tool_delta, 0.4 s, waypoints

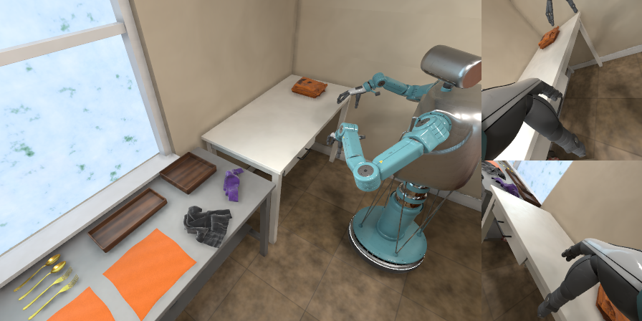R 662 808 1476, -24 97 5, -95 -24 19, 96, tips 15 -13 123, 22 105 124, 4 106 126. L 483 877 1099, 0 100 0, 12 0 -99, 96, tips 15 12 123, 21 -103 125, 4 -106 125. Base. Camera 1759, -3 65 76, 100 4 0

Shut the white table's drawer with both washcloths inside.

done
